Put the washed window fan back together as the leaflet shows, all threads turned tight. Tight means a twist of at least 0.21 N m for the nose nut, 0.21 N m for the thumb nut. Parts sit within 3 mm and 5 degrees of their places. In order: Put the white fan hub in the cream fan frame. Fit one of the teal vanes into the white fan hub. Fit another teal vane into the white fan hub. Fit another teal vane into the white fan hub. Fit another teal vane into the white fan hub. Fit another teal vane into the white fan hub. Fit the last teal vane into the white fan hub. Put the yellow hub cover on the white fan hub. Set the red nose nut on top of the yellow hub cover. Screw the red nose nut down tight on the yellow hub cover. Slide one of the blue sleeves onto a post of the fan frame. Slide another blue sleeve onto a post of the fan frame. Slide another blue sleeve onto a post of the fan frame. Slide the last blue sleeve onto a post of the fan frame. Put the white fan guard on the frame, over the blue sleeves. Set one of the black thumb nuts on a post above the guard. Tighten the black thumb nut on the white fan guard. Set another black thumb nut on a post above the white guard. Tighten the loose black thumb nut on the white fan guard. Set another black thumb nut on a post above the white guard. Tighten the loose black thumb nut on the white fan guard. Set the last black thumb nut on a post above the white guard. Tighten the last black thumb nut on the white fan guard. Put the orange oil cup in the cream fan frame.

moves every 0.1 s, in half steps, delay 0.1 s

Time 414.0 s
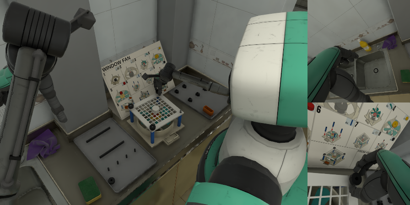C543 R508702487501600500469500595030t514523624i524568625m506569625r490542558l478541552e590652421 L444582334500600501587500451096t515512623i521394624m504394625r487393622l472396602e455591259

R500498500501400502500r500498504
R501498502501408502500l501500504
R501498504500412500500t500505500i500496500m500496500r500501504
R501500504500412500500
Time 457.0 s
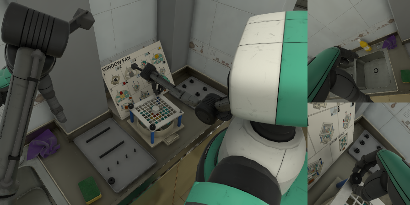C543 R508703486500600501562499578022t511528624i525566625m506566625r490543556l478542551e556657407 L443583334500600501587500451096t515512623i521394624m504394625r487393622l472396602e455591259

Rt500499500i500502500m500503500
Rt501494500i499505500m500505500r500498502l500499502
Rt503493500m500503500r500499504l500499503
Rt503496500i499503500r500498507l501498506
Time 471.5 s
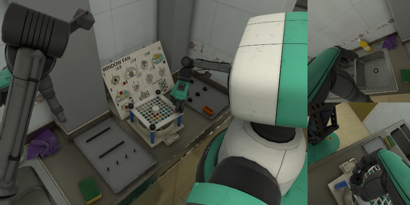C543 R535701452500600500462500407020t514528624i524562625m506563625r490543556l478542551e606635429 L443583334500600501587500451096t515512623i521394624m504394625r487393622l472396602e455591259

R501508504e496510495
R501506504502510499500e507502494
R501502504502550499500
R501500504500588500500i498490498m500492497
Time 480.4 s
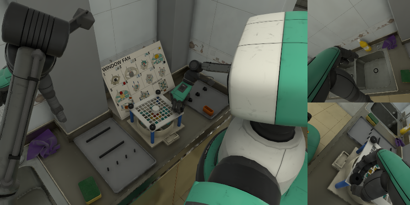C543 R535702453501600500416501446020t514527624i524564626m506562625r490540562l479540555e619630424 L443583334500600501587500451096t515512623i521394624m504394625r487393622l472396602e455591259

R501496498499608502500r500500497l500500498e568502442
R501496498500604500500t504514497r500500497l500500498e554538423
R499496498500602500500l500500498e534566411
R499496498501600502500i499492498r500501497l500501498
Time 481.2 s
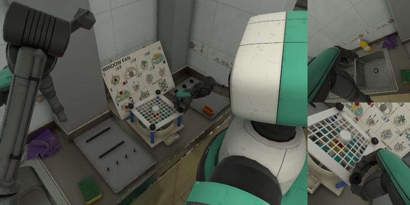C543 R535703452500600499443501582020t514528624i524564626m506562625r490541557l479541551e624656390 L444582334500600501587500451096t515512623i521394624m504394625r487393622l472396602e455591259

R498496501502614499500
R498496501500606500500t502510497i499494498m500496499e393562463
R498496501500568500500t501504500i500498500m500499500r501500500l500500501
R499496502502528499500t500501500i500501500m500501500r501499501l500499501
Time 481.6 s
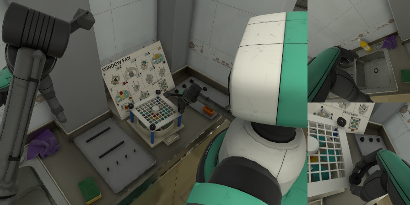C543 R535703452499600500508501600021t514527624i524563625m506562625r490542556l478542551e605669381 L443583334500600501587500451096t515512623i521394624m504394625r487393622l472396602e455591259

R499496502t501500500i500502500m500502500
R498496501500494500500t501500500i500503500m500502500
R498498501500456500500t501499500i500504500m500503500
R498498501501414498500t501498500i500504500m500504500
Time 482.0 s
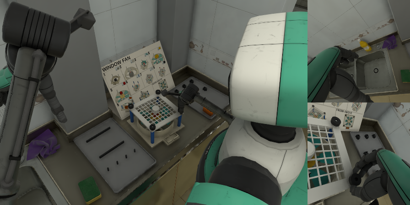C543 R535702452499600500498500600026t514524625i524566626m506564625r491541557l478541552e607668381 L443582334500600501587500451096t515512623i521394624m504394625r487393622l472396602e455591259

R500498500502392499500t501498499i500503500
R499498498500386500500i500502500
R499500498500386500500t500501500m500502500r500499502l501499503
R499500498501388502500r499499506
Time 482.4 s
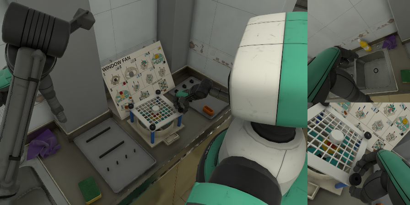C543 R535703452501600500427501568031t515523624i524570626m506568625r491541558l478540552e627651395 L444582334500600501587500451096t515512623i521394624m504394625r487393622l472396602e455591259

R499500498499394502500
R498498501498398501500i499500500l500499505e500414592
R498498501500400500500r500500502
R498498501501396502500r500500502
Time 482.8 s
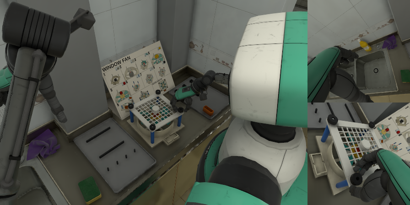C543 R535703452501600500400501499030t515524625i524570626m506569625r490540563l478539558e629634414 L443582334500600501587500451096t515512623i521394624m504394625r487393622l472396602e455591259

R498500501499392502500r500500502
R498500501499388502500t500501500i500499500r500501502l501500501
R500498500500388500500t500506500i500494500m500496500
R501498502500388500500r500500501
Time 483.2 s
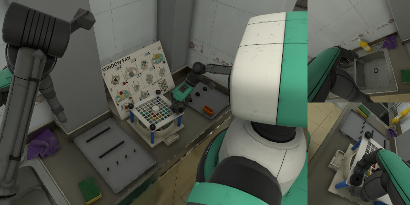C543 R535703452500600501431500427028t515525625i523568626m506568625r490540566l479539559e614632426 L444582334500600501587500451096t515512623i521394624m504394625r487393622l472396602e455591259

R501498502500416500500t500501500i500494500m500496501
R498498499498460501500i500499499m500495500
R501500498499490498500m500495500
Rm500494500
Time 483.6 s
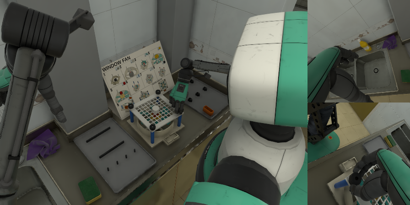C543 R535702452499600500463500407023t515526625i524565626m506563626r490540566l479539559e605634429 L443583334500600501587500451096t515512623i521394624m504394625r487393622l472396602e455591259

R502498499500528500500t500506499i500497500m500499499
R500500500500570500500t501512497i499495499m500497498r500501498l500501498e559484482
R502500501500598500500t502517495i499493498m500494496r500500497l500500497
R502498499498608501500t503516496r500500497l501500497
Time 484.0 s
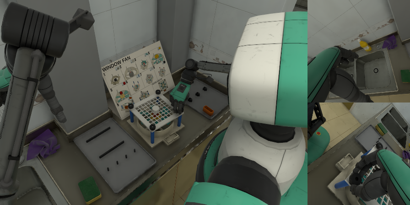C543 R535703453500600501429500430020t514527624i523564625m507563625r490540564l479539558e615631426 L443583334500600501587500451096t515512623i521394624m504394625r487393622l472396602e455591259

R502496499498608501500i499493498m499493497r500500497l501500497
R501496498498608501500r500500497e568502442
R501496498501606502500t504515496r500500497l500500498e554538421
R501496498501602502500r500500497l500500498e535566408
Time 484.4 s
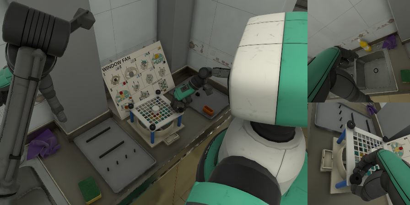C543 R535703453501600500400501500020t513528624i524564625m506563625r490540561l479539555e629633414 L443583334500600501587500451096t515512623i521394624m504394625r487393622l472396602e455591259

R499496498501600502500
R499494498500606500500t505514496m500492497r500501497l500501498e491586409
R500494500500612500500
R500494500501614502500
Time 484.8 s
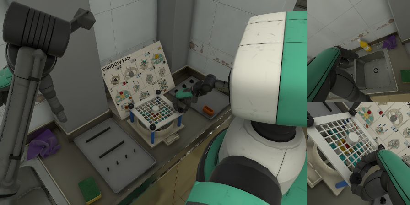C543 R535703453501600499427501569020t514528624i524564625m506562625r490541557l479540552e627651395 L444583334500600500587500451096t515512623i521394624m504394625r487393622l472396602e455591259

R500494500502614501500i499492498m500493497r499501499l500501499
R498496501502614499500
R498494501500606500500
R498494501500568500500m500495498r500502499l500501499
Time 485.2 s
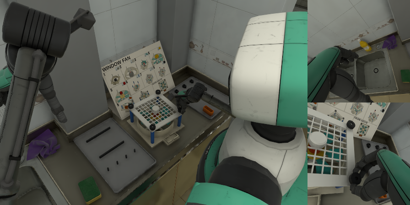C543 R535703452500600499499501600019t515528624i524564625m506561625r490542557l478541551e607668381 L444582334500600501587500451096t515512623i521394624m504394625r487393622l472396602e455591259

R497494503502528499500
hold
R499494502
Rt503512497i499495498m500496498
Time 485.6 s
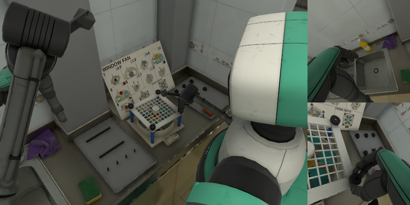C543 R535703452500600500511500599020t514527624i524563625m506561625r490543556l478542551e603669380 L444582334500600501587500451096t515512623i521394624m504394625r487393622l472396602e455591259

Rt501504499i500498499m500499499
R499496502t500499500i500501500m500501500
Rt500499500i500501500m500501500
R499496502501494502500t500499500i500502500m500502500
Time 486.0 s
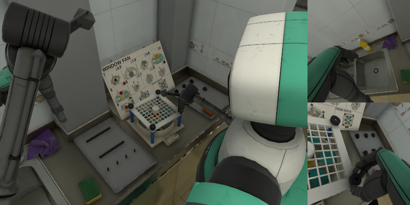C543 R535703452500600500511500599023t514525624i524564625m506562625r490543556l478542551e603669380 L443583334500600501587500451096t515512623i521394624m504394625r487393622l472396602e455591259

R498496501500456500500t501499500i500503500m500503500e551478518
R500498500500414500500t501498500i500504500m500503500
R501500498500392500500t501498499
R501500498500388500500t500498500
